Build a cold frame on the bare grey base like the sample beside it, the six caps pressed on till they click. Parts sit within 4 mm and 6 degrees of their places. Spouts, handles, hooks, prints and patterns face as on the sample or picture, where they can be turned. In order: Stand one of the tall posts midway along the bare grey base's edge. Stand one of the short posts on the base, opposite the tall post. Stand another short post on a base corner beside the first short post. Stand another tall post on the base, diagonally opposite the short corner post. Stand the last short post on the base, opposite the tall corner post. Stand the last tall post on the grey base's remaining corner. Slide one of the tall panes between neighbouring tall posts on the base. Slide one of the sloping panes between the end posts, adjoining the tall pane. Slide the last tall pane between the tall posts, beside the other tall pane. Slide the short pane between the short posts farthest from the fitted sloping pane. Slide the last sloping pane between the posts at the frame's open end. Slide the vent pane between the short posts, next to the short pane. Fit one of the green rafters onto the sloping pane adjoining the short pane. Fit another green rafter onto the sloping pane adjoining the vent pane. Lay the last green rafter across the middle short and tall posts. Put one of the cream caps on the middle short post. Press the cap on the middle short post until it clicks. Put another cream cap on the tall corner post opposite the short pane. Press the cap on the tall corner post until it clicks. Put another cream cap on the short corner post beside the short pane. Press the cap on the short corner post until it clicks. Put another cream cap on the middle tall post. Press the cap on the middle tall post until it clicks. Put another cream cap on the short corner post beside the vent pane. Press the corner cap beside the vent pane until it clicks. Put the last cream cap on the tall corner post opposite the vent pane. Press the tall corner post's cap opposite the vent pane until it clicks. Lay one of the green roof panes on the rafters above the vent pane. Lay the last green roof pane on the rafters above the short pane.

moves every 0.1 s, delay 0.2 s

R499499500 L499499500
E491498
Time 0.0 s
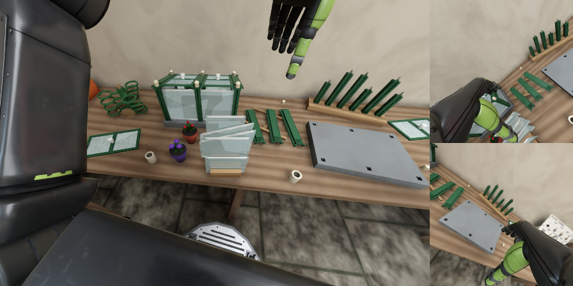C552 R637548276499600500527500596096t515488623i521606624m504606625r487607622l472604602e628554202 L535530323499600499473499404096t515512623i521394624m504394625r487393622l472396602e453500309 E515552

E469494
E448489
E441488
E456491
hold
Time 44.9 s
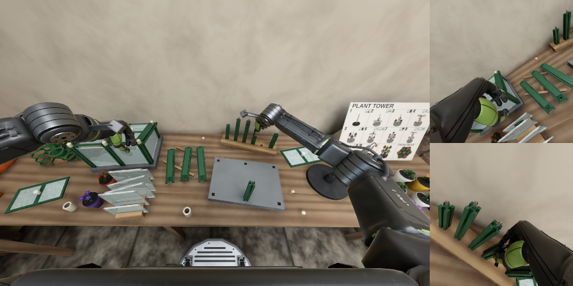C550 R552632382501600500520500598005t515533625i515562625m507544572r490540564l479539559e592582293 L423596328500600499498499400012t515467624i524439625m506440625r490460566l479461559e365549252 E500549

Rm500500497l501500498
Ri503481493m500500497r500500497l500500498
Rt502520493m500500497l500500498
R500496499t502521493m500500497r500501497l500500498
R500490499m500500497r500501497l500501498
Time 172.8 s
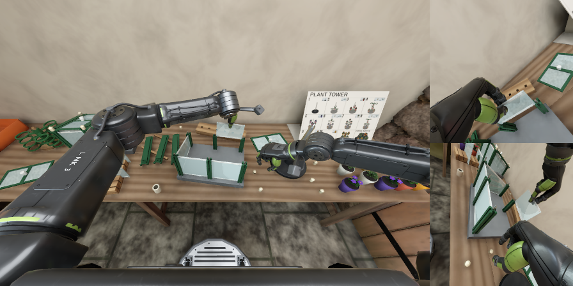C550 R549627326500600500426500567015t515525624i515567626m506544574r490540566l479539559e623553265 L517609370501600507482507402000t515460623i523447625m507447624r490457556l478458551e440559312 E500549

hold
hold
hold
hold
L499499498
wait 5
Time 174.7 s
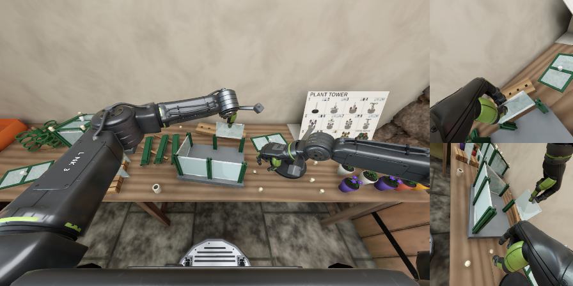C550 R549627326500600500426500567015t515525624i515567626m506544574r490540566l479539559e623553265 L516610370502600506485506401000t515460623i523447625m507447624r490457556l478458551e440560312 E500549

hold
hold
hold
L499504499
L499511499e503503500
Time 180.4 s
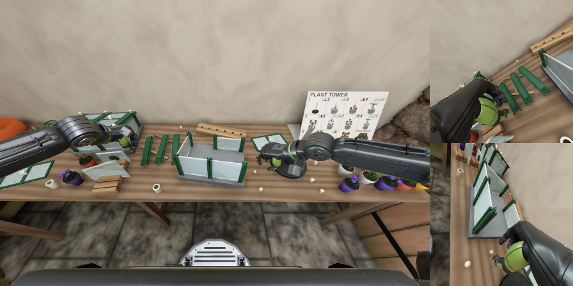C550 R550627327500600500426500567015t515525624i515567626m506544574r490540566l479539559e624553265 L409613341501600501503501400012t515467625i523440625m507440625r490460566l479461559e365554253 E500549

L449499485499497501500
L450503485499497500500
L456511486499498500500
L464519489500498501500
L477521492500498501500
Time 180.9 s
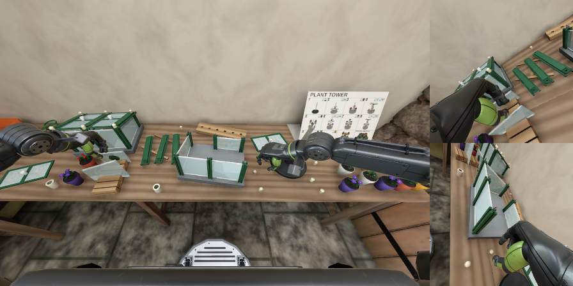C550 R550627327501600500426500567015t515525624i515567626m506544574r490540566l479539559e624553266 L382615334501600500507500400012t515467625i523440625m507440625r490460566l479461559e363552237 E500549

L490517496500498500500
L498510498
hold
hold
L501498499
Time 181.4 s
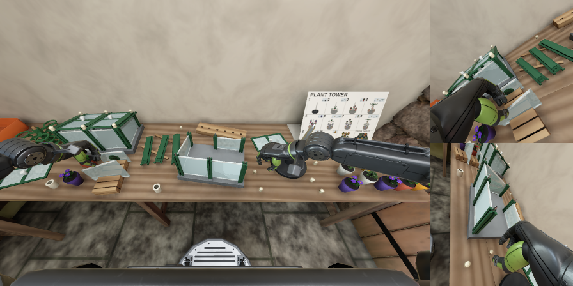C550 R550627327501600500426500567015t515525624i515567626m506544574r490540566l479539559e624553266 L376623332501600500510499400012t515467625i523440625m507440625r490460566l479461559e363552236 E500549

hold
hold
L501498500
L502498500
hold
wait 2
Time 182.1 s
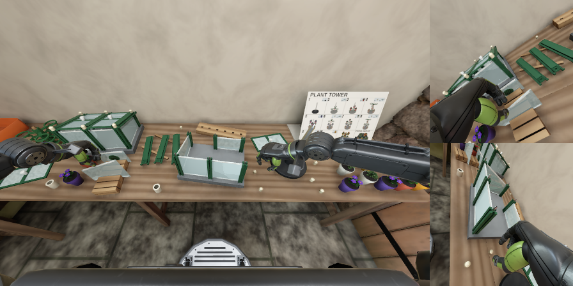C550 R550627327501600500426500567015t515525624i515567626m506544574r490540566l479539559e624553266 L376623332501600499510499400012t515467625i523440625m507440625r490460566l479461559e363552236 E500549

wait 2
L501504499
L501511498500500501500
L500515498
L500515499
L500512499
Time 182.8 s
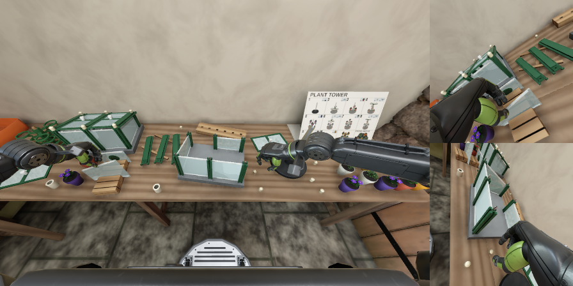C550 R550627327501600500426500567015t515525624i515567626m506544574r490540566l479539559e624553266 L376626332500600499510499400012t515467625i523440625m507440625r490460566l479461559e363553237 E500549

L501508499
L501504499
hold
hold
Lt500494500i500504501m500504501
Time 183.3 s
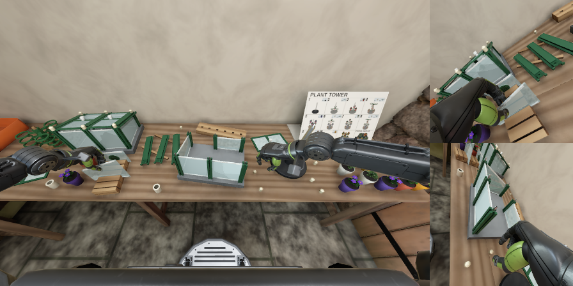C550 R550627327501600500426500567015t515525624i515567626m506544574r490540566l479539559e624553266 L376632332500600499510499400012t515467625i523440625m507440625r490460566l479461559e363554239 E500549

hold
Lt500494499i500505500m500505500
Lt500494499i500507499m499506499
Lt501496499i500503499m499502499
Lt501489496i499505498m499504498r500500498l500500499
Lt502481493i498507497m500507496r500500497l500500497
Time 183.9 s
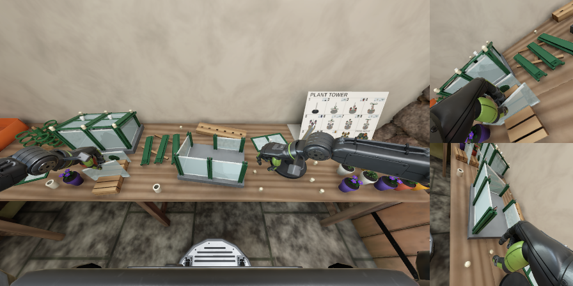C550 R550627327501600500426500567015t515525624i515567626m506544574r490540566l479539559e624553266 L376632332500600499510499400000t515461625i524446626m506446626r490460566l479461559e363554239 E500549

Lt502479491i498509496m500509495
Lt502481492i498510496r500500497l501500497
R501499498500499500500 L501497499r500500497l501499498
R501499494500498500500 L501493499l501499498
R500499488500496500500 L501487499r500500497l500500498
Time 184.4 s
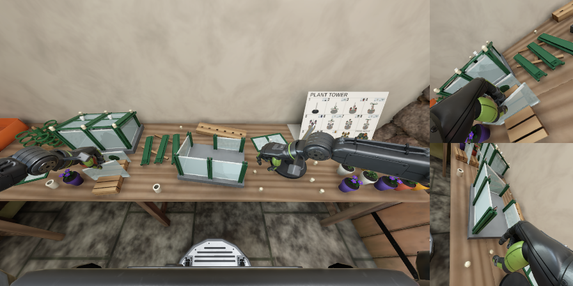C550 R550627327501600500426500567015t515525624i515567626m506544574r490540566l479539559e624553265 L376632332500600499510499400000t515459624i524446625m507446625r490460563l479461556e363554239 E500549

R500499479500492500500 L501482499
R501499473500490500500 L500478499500501500500r500500497l500500498
R501499476500492501500 L500476499500503500500
R501500483500494501500 L501472499500504500500
R500500492 L501463499499508500500r499499498l500499499
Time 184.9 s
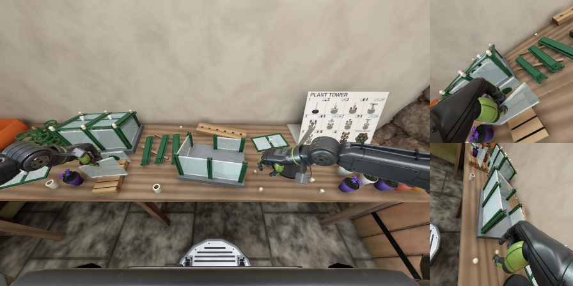C550 R550627317501600500418500557015t515525624i515567626m506544574r490540566l479539559e626553259 L376624332500600500508500400000t515458624i524446625m507446625r491460559l479460553e363552236 E500549

L501453499499511500500
L501449499500513499500
R501499499 L504447499500514499500r500499499l500499499
L511448500500516499500
L521453501500517499500
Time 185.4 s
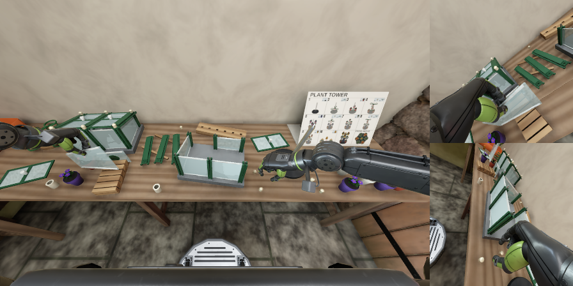C550 R549627315500600500416500554015t515525624i515567626m506544574r490540566l479539559e627553258 L376601332500600499490499401000t515458624i524446625m507445625r490459557l478459552e363551233 E500549

L533463502500518499500r500498499
L543473504500518499500
L549483504500516500500
Re501500500 L552491504500514500500e502497522
Re501500500 L553496504500514499500e503496523
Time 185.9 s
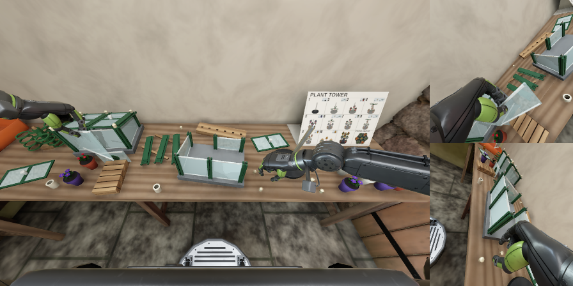C550 R549627315500600500416500554015t515525624i515567626m506544574r490540566l479539559e627553258 L393581333502600499458500409000t515458624i524446625m507445625r490457556l478458551e363551243 E500549

Re501500500 L553498504501514499500e505496525
L553499504501514499500e507498528
L553498504500513499500e508498531
L553498503500513499500e511497534
L553497504501514499500e512496533
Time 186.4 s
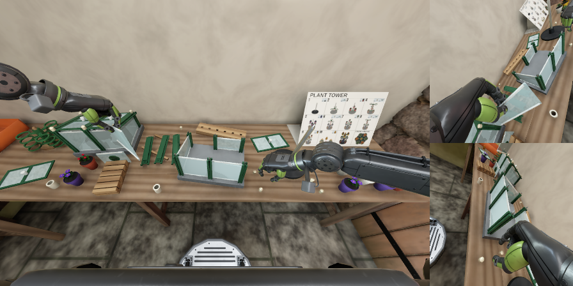C550 R549627314500600500416500554015t515525624i515567626m506544574r490540566l479539559e627554258 L421580335502600499435500424000t515458624i524446625m507445625r490457556l478458551e367549258 E500549

Re499497503 L552498504501514499500
L552498504500513499500
L552498504500513499500
L553498503501514499500
L553498503501513498500
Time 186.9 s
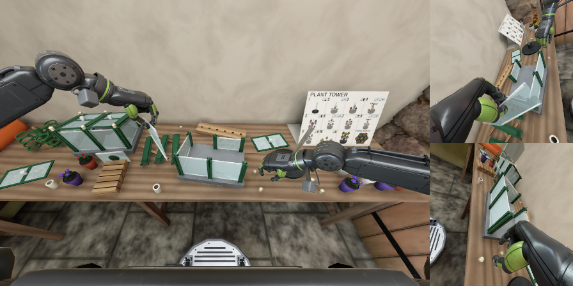C550 R549627314500600500416500554015t515525624i515567626m506544574r490540566l479539559e627553258 L450579337503600498418501443000t515458624i524446625m507445625r490457556l478458551e376547278 E500549

L553498504501513498500e529496534
L552498504501514499500
L552498504501514499500
L551499504501513499500
L551498503501513499500
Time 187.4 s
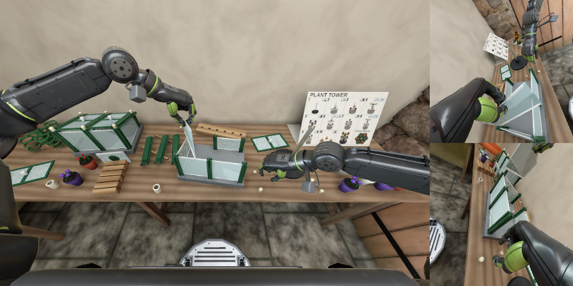C550 R549627314500600500416500554015t515525624i515567626m506544574r490540566l479539559e626553258 L480579339504600498406504467000t515458624i524446625m507445625r490457556l478458551e394547297 E500549

L551498503501513499500e545498525
L551498503501513499500e546498521
L551499503501514499500e552501520
L551500504502514499500e553502516
L547503504502513499500
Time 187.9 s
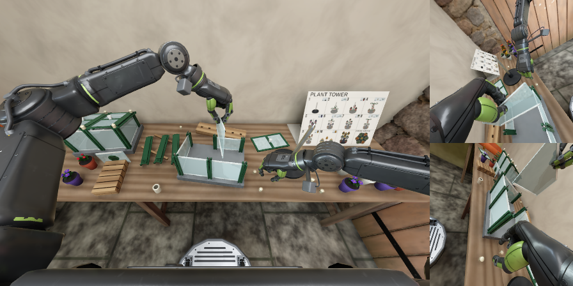C550 R549627314500600500416500554015t515525624i515567626m506544574r490540566l479539559e626553257 L509578341505600498400505492000t515458624i524446625m507445625r490457556l478458551e420546309 E500549

L540507503501513499500
L526508501501510499500t503482493
L512508499501506499500
L502505499
hold
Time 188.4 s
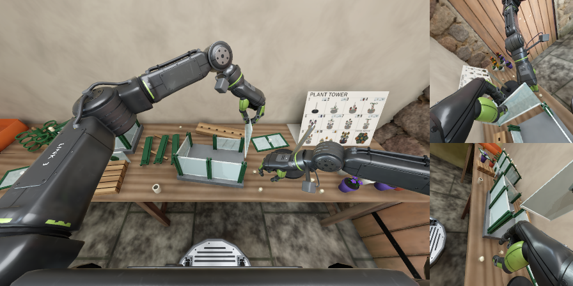C550 R549627314500600500416500554015t515525624i515567626m506544574r490540566l479539559e625553258 L530583343506600498401506515000t515458624i524446625m507445625r490457556l478458551e440549312 E500549

hold
hold
hold
hold
hold
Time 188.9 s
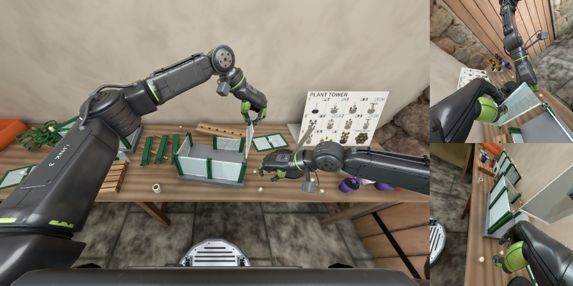C550 R549627314500600500416500554015t515525624i515567626m506544574r490540566l479539559e626553258 L530584343506600498401507516000t515459624i524446625m507446625r490457556l478458551e441550313 E500549

L497498499
hold
hold
L499499498
hold
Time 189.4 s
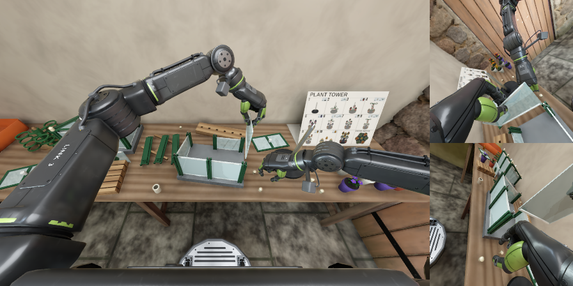C550 R549627314500600500416500554015t515525624i515567626m506544574r490540566l479539559e626553258 L530584343507600498401507516000t515459624i524446625m507446625r490457556l478458551e440550313 E500549

hold
hold
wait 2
L499501500501499501500
L499504501501498501500
L500506500500498501500
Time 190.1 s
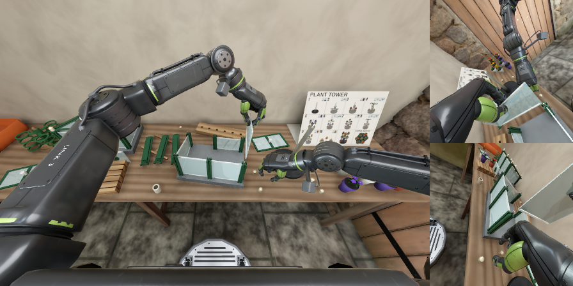C550 R549627314500600500416500554015t515525624i515567626m506544574r490540566l479539559e626553258 L530584343506600498401506515000t515459624i524446625m507445625r490457556l478458551e440550313 E500549

L499507499
L499507499
L498506499
L499503499
hold
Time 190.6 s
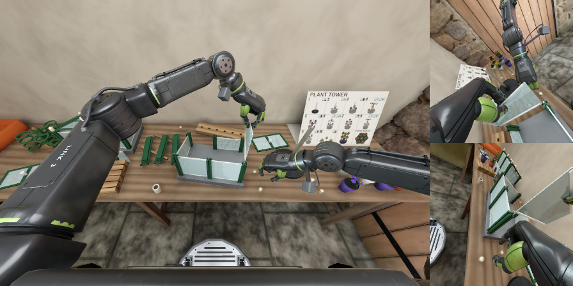C550 R549627314500600500416500554015t515525624i515567626m506544574r490540566l479539559e626553258 L530588344505600499401505513000t515459624i524446625m507445625r490457556l478458551e440552313 E500549

hold
hold
hold
hold
hold
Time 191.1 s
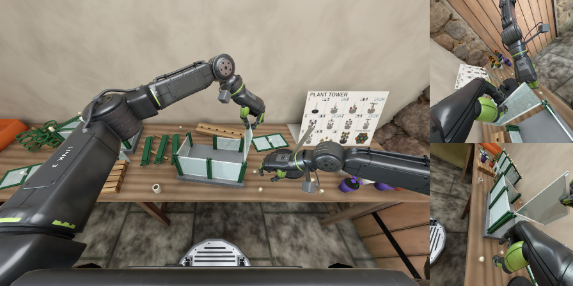C550 R549627314500600500416500554015t515525624i515567626m506544574r490540566l479539559e626553258 L530589344505600499401505513000t515459624i524446625m507446625r490457556l478458551e440552313 E500549

L498500498501500500500
L498502498501499500500
L498504499
L498505499
L499505499
L499505499
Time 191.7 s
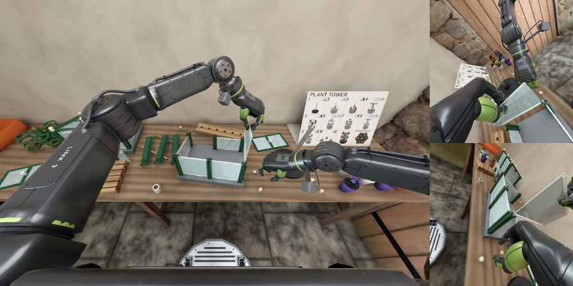C550 R549627314500600500416500554015t515525624i515567626m506544574r490540566l479539559e626553258 L530590344505600500401505512000t515459624i524446625m507446625r490457556l478458551e439553313 E500549

hold
hold
hold
hold
hold
